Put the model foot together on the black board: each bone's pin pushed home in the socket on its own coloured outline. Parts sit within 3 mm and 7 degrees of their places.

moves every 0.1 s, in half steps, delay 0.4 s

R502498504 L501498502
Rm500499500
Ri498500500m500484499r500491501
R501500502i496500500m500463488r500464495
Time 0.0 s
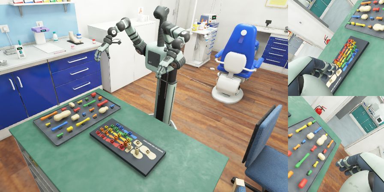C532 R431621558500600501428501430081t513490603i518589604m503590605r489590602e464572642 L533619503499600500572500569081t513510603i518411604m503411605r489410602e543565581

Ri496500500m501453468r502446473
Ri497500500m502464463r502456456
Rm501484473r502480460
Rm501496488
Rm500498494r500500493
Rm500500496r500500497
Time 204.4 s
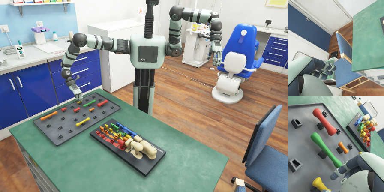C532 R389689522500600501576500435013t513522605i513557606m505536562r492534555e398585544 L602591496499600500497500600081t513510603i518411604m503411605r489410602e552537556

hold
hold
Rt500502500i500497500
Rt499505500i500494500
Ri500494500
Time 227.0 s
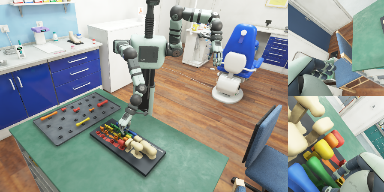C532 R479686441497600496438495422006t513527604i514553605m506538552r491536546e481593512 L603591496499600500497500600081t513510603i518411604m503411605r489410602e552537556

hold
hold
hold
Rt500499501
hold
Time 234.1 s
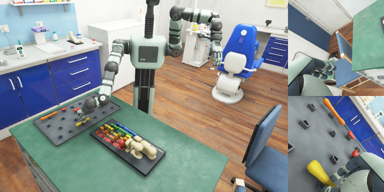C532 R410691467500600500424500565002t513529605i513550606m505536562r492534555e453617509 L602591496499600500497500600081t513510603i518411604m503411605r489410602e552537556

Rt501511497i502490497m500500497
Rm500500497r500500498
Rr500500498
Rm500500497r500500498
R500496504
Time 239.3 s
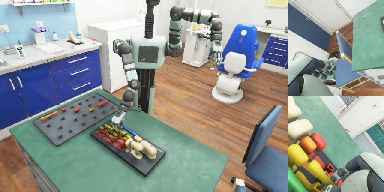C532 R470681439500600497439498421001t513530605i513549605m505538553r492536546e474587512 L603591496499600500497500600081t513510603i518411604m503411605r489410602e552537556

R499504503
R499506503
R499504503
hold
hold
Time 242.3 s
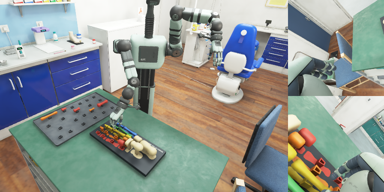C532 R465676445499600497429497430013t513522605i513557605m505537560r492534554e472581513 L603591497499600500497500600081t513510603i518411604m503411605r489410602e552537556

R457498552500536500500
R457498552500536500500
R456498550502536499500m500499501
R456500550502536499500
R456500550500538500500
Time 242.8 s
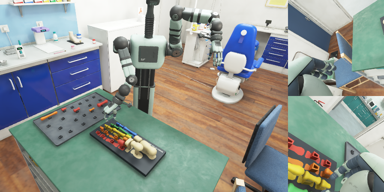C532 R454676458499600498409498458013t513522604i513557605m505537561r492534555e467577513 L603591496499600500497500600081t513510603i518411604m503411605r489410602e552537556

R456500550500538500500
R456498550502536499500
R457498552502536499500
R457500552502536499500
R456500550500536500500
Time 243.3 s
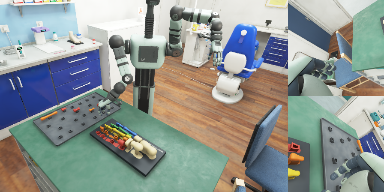C532 R442676471499600498400498491012t513522604i513557605m505536562r492534555e460576513 L603591496499600500497500600081t513510603i518411604m503411605r489410602e552537556

R456498550500536500500e454504504
R458498550499536498500
R456500550499538498500
R457500552502538499500
R457500552502536499500
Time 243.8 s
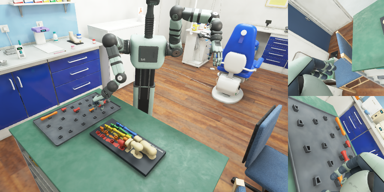C532 R430676484499600500403499524012t513522604i513557605m505536562r492534555e449575514 L603591496499600500497500600081t513510603i518411604m503411605r489410602e552537556

R459506549500536500500
R462516544500534500500
R475528529500524500500
R488532513500512500500
R500522504
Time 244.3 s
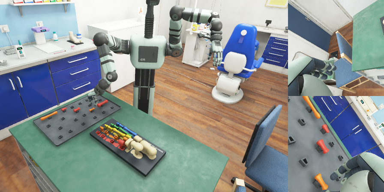C532 R419677497500600500417500555012t513522604i513557605m505536562r492534555e436575517 L602591496499600500497500600081t513510603i518411604m503411605r489410602e552537556

hold
hold
hold
R499498503
hold
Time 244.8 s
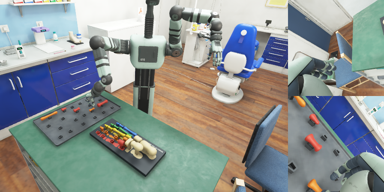C532 R416683501500600500424500565012t513522604i513557605m505536562r492534555e432580517 L602591496499600500497500600081t513510603i518411604m503411605r489410602e552537556

R499506503
R501516502501500497500
R501526502
R500530504
R499528503
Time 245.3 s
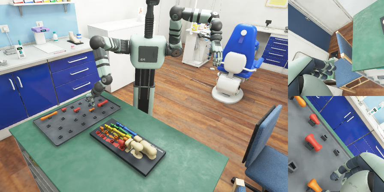C532 R416683501500600500424500564012t513522604i513557605m505536562r492534555e432580517 L602591496499600500497500600081t513510603i518411604m503411605r489410602e552537556

R501522502
R501514502
R501506502
hold
R502500504
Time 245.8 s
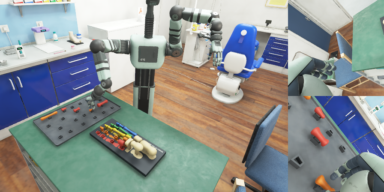C532 R415690501501600501424500564012t513522604i513557605m505536562r492534555e433585515 L602591496499600500497500600081t513510603i518411604m503411605r489410602e552537556

Rt500502500i500498500
Rt500505500i500495500
hold
Rt500505500i500495500
Rt500504500i500495500
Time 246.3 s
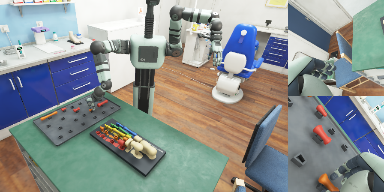C532 R416691501501600500424500564012t513522604i513556605m505536562r492534555e433586515 L602591496499600500497500600081t513510603i518411604m503411605r489410602e552537556

Rt499504500i500495500
Rt500504500i501494500
Rt500502499i500497499
Rt501506498i501493497m500500499r500500499
Rt501510496i501490495m500500497r500500497
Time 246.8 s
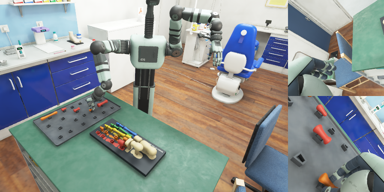C532 R416691501501600500424500564002t513528605i513549606m505536562r492534555e433586515 L602591496499600500497500600081t513510603i518411604m503411605r489410602e552537556

Ri502491496
Rt501511497i502491497m500500497
Rm500500497r500500498
Rt501510497r500500498
hold
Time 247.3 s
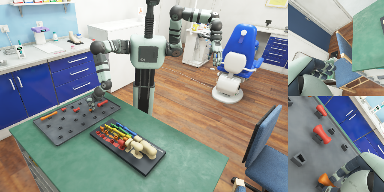C532 R416691501501600500424500564000t513529604i513548605m505536560r492534553e433586515 L602591496499600500497500600081t513510603i518411604m503411605r489410602e552537556

Ri501490496m500500497r500500498
hold
hold
Ri501490497m500500498r500501498
hold
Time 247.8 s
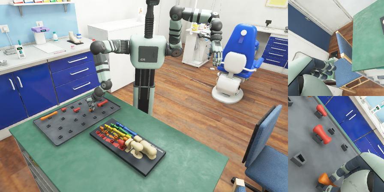C532 R416691501501600500424500564000t513530604i514548605m505537557r492534550e433586515 L602591496499600500497500600081t513510603i518411604m503411605r489410602e552537556

hold
Rt502510497m500501499r500501499
hold
R503496501
R501490502
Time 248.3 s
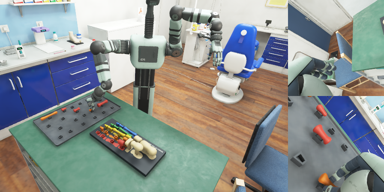C532 R416691501501600500424500564000t513530604i513548606m506537554r492535548e433586515 L602591496499600500497500600081t513510603i518411604m503411605r489410602e552537556

R501486502
R502480504
R503470501500498500500
R505454496500490500500
R509448485500480500500
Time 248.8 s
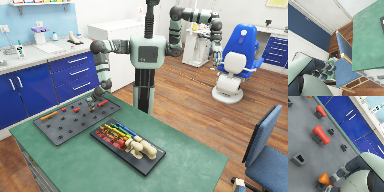C532 R416690501501600501424500564001t513530604i513548606m506538553r492536547e433585515 L602591496499600500497500600081t513510603i518411604m503411605r489410602e552537556

R516450476501470502500
R523460467499464503500
R527470461498462501500
R530478457500464500500
R529484456501464502500
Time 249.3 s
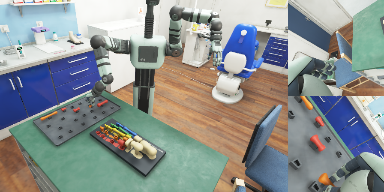C532 R418678497500600501414500550001t513530604i513548606m506538553r492536547e435576517 L602591496499600500497500600081t513510603i518411604m503411605r489410602e552537556

R531490453498462501500
R531494453498462501500
R529494454498464501500
R529496454498464501500
R531498453500462500500
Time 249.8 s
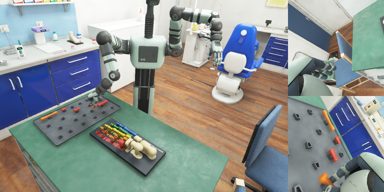C532 R425674486500600500402500522001t513530604i513548606m506538553r492536547e445572516 L603591496499600500497500600081t513510603i518411604m503411605r489410602e552537556

R531500453500462500500
R529500454498464501500
R529498456498464501500
R531498453497462499500
R531498453497462499500
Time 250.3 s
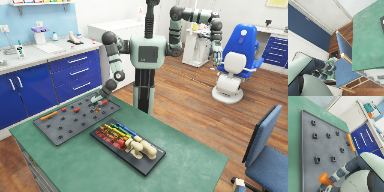C532 R434673471499600500401499484001t513530604i513548606m506538553r492536547e452572515 L603591496499600500497500600081t513510603i518411604m503411605r489410602e552537556

R529498454498464501500
R529498454498464501500
R529498454498462501500
R529500454500462500500
R529506456499464498500
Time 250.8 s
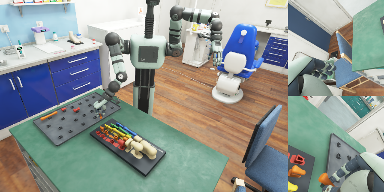C532 R441673460499600499411499455001t513530604i513548606m506538553r492536547e457573514 L603591496499600500497500600081t513510603i518411604m503411605r489410602e552537556

R526516459497464499500
R518526469497470499500
R509536485500482500500
R501530497
hold
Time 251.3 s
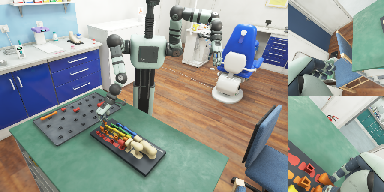C532 R449675447500600498432499427001t513530604i513548606m506538553r492536547e458576513 L603591496499600500497500600081t513510603i518411604m503411605r489410602e552537556

R499500503497500499500
hold
hold
R499502503502498499500t500509497
R499504503504496500500
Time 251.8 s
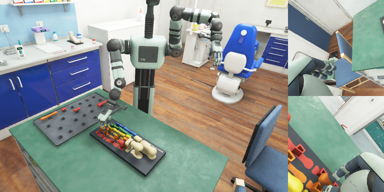C532 R450681445500600498438498422001t513530604i513548606m506538553r492536547e458581511 L603591496499600500497500600081t513510603i518411604m503411605r489410602e552537556

R499508503
R499508503
R499508503
R499506503
R499504503
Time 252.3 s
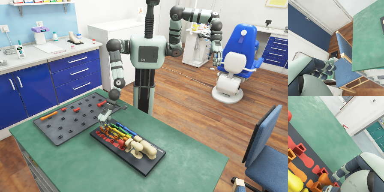C532 R450682445500600499439500421001t513530604i513548606m506538553r492536547e458582511 L603591496499600500497500600081t513510603i518411604m503411605r489410602e552537556

R501504502
R501504502
R501504502
R499502503
hold
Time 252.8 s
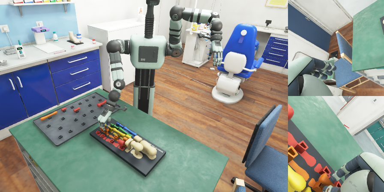C532 R450684445500600499439500421001t513530604i513548606m506538553r492536547e458583511 L603591496499600500497500600081t513510603i518411604m503411605r489410602e552537556

hold
hold
R501502502
R501506502
R499508503
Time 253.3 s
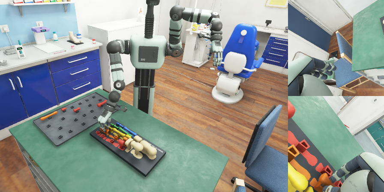C532 R450685445500600499439500421001t513530604i513548606m506538553r492536547e458584511 L603591496499600500497500600081t513510603i518411604m503411605r489410602e552537556

R499506503t501507498i501492497
Rt500502499i500497499
Rt500499500i500501500
hold
Ri500501500
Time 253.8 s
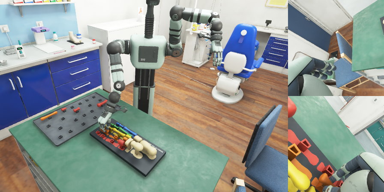C532 R450686444500600499439500421001t513529604i513548605m506538553r492536547e458585510 L603591496499600500497500600081t513510603i518411604m503411605r489410602e552537556

Rt500499500i500501500
Rt500497500i499503500
Rt500496500i499504500
Rt500497500i499504500m500499502r500499502
Rt500499500m500498504r500498505
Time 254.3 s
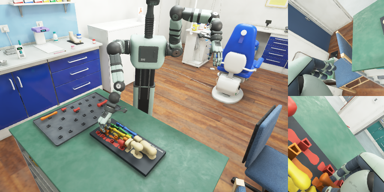C532 R450687445500600499439500421004t513528604i513550606m506538553r492536547e458585510 L603591496499600500497500600081t513510603i518411604m503411605r489410602e552537556

Ri500501500m500499506r500498506
Rm500500504
Rm500500502r500500504
Rm500500502
hold
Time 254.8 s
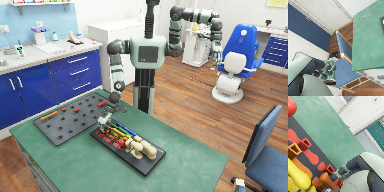C532 R450687445500600499439500421008t512524604i513554606m506536557r492534551e458585510 L603591496499600500497500600081t513510603i518411604m503411605r489410602e552537556

R499496503m500500502
R499478503m500500502
R495458504t500499500i500501500
R475450512499510498500t500497500i500503500
R453456521499522498500m499501501
R433472527497532497500
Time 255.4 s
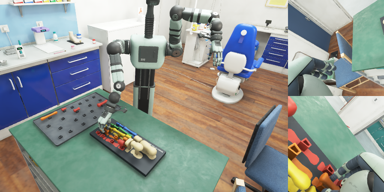C532 R450686445500600499439500421008t512525604i513554606m506536560r492534555e458584511 L603591496499600500497500600081t513510603i518411604m503411605r489410602e552537556

R423486529497536497500
R419496529497538497500
R420500531497538497500
R420500532497536497500
R420498532497536497500
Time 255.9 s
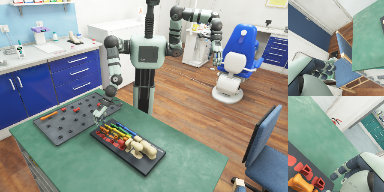C532 R437676449502600497424500435013t512522604i513557606m505537562r492534555e451576514 L603591497499600500497500600081t513510603i518411604m503411605r489410602e552537556

R421498530495538498500
R421498530496538500500
R422498532496536500500
R422498532496536500500
R421498530496538500500
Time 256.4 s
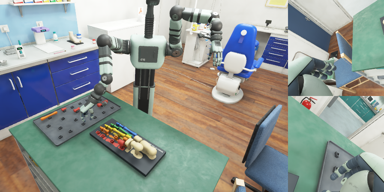C532 R418676456503600493408500461013t512522604i513557606m505537562r492534555e441577515 L602591496499600500497500600081t513510603i518411604m503411605r489410602e552537556

R422500532496538500500
R422498532496538500500
R424498531496536500500
R424498531496536502500
R422498532496538502500
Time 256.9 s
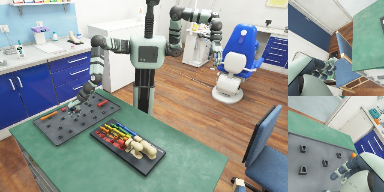C532 R397676464501599488400500495013t512522604i513557606m505537562r492534555e432580517 L602591496499600500497500600081t513510603i518411604m503411605r489410602e552537556

R424498531494538502500
R425498533494538502500
R424498531496536502500
R424498531496536502500
R430504531497536503500
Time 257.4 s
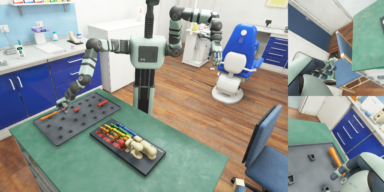C532 R376676471496599485405500530013t512522604i513557606m505537562r492534555e424586518 L602591496499600500497500600081t513510603i518411604m503411605r489410602e552537556

R440512527497532503500
R464524517497520503500
R486530508498510501500
R500520504
hold
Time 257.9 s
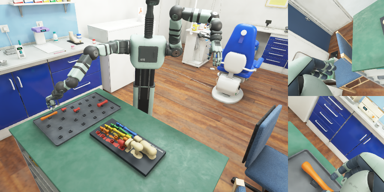C532 R355677479488598485420500560013t512522604i513557606m505537562r492534555e421602518 L602591496499600500497500600081t513510603i518411604m503411605r489410602e552537556

hold
R502496504
hold
hold
hold
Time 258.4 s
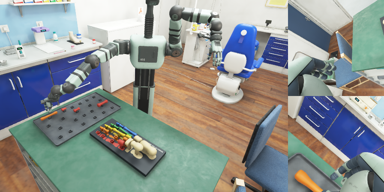C532 R352682480487598485424500565013t512522604i513557606m505537562r492534555e421610518 L602591496499600500497500600081t513510603i518411604m503411605r489410602e552537556

hold
R504496505
hold
R504496505
hold
hold
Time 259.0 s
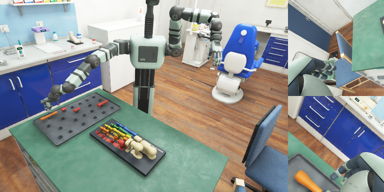C532 R352682480487598484424500565013t512522604i513557606m505537562r492534555e421610518 L602591496499600500497500600081t513510603i518411604m503411605r489410602e552537556

hold
R504508500499500503500
R506522498499498503500
R504528500
R503528503
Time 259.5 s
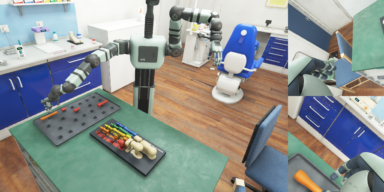C532 R352682480487598484424500565013t512522604i513557606m505537562r492534555e421609518 L602591496499600500497500600081t513510603i518411604m503411605r489410602e552537556

R502524504
R503518503
R503508503
R503502503
hold
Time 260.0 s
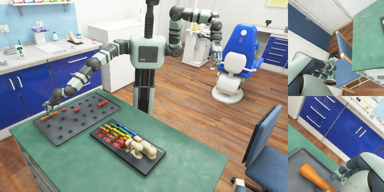C532 R352689479486598484424500565013t512522604i513557606m505537562r492534555e422617519 L602591496499600500497500600081t513510603i518411604m503411605r489410602e552537556

hold
Rt500502500i500497500
Rt500506500i500494500
Ri500494500
Rt500505500i500493500
Rt500504500i500493500
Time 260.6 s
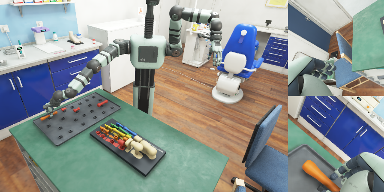C532 R352691479486598484424500565012t512522604i513557606m505537562r492534555e422619519 L602591496499600500497500600081t513510603i518411604m503411605r489410602e552537556

Rt500504500i501493500
Rt501501500i501496499
Rt501505498i502492497m500500499r500500499
Rt501510496i502488495m501500497r500500497
Rt501512496i501490496
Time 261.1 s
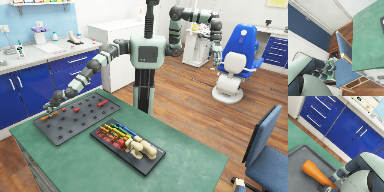C532 R352691479486598484424500565003t512528605i513549607m505537562r492534555e422619519 L602591496499600500497500600081t513510603i518411604m503411605r489410602e552537556

Ri501492496m500500497
Rt501511497m500500497r500500498
Rt501512496r500500498
Rt501511497i502490496m500500497r500500498
hold
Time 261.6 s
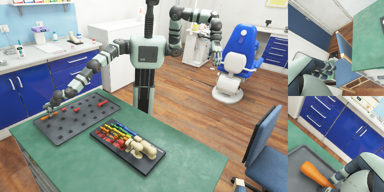C532 R352691479486598484424500565002t513527605i513546606m505537559r492534553e422619519 L602591496499600500497500600081t513510603i518411604m503411605r489410602e552537556

Rt501510497m500500498r500500498
Rm500500498
R502494506
R502490506m500501498r500501498
R502484506
